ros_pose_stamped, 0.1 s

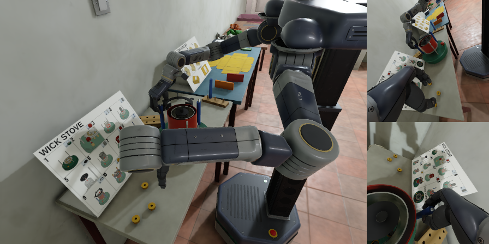R 550 53 176, 0 2 -100, 66 75 2, 10, tips 14 32 124, 24 58 125, 6 58 125, -10 42 56, -22 42 51. L 405 492 263, 0 0 -100, -25 97 0, 39, tips 15 -20 124, 23 -73 126, 6 -74 126, -10 -40 65, -21 -39 60. Base. Camera 265 828 700, 18 -78 -59, -98 -20 -4
right_pose: {position: {x: 0.5499, y: 0.0528, z: 0.1759}, orientation: {x: -0.354, y: -0.935, z: -0.011, w: 0.004}}
right_gripper: {position: 0.0104}
right_thumb: {thumb_x: 0.0137, thumb_y: 0.0324, thumb_z: 0.1242}
right_index: {index_x: 0.0239, index_y: 0.0577, index_z: 0.1253}
right_middle: {middle_x: 0.0061, middle_y: 0.0578, middle_z: 0.1250}
right_ring: {ring_x: -0.0100, ring_y: 0.0423, ring_z: 0.0561}
right_little: {little_x: -0.0219, little_y: 0.0421, little_z: 0.0508}
left_pose: {position: {x: 0.4048, y: 0.4922, z: 0.2631}, orientation: {x: -0.128, y: 0.992, z: -0.001, w: 0.001}}
left_gripper: {position: 0.0389}
left_thumb: {thumb_x: 0.0148, thumb_y: -0.0197, thumb_z: 0.1244}
left_index: {index_x: 0.0233, index_y: -0.0733, index_z: 0.1256}
left_middle: {middle_x: 0.0062, middle_y: -0.0739, middle_z: 0.1256}
left_ring: {ring_x: -0.0095, ring_y: -0.0402, ring_z: 0.0655}
left_little: {little_x: -0.0213, little_y: -0.0388, little_z: 0.0597}
base: {forward: 0.0000, left: 0.0000, turn_left: 0.000}

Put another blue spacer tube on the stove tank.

right_pose: {position: {x: 0.5493, y: 0.0527, z: 0.1712}, orientation: {x: -0.354, y: -0.935, z: -0.012, w: 0.004}}
right_gripper: {position: 0.0000}
right_thumb: {thumb_x: 0.0156, thumb_y: 0.0468, thumb_z: 0.1193}
right_index: {index_x: 0.0221, index_y: 0.0496, index_z: 0.1224}
right_middle: {middle_x: 0.0056, middle_y: 0.0521, middle_z: 0.1218}
right_ring: {ring_x: -0.0105, ring_y: 0.0418, ring_z: 0.0568}
right_little: {little_x: -0.0215, little_y: 0.0421, little_z: 0.0507}
left_pose: {position: {x: 0.4045, y: 0.4921, z: 0.2635}, orientation: {x: -0.127, y: 0.992, z: -0.001, w: 0.002}}
left_gripper: {position: 0.0390}
left_thumb: {thumb_x: 0.0144, thumb_y: -0.0192, thumb_z: 0.1244}
left_index: {index_x: 0.0233, index_y: -0.0730, index_z: 0.1256}
left_middle: {middle_x: 0.0062, middle_y: -0.0740, middle_z: 0.1257}
left_ring: {ring_x: -0.0096, ring_y: -0.0402, ring_z: 0.0651}
left_little: {little_x: -0.0211, little_y: -0.0388, little_z: 0.0597}
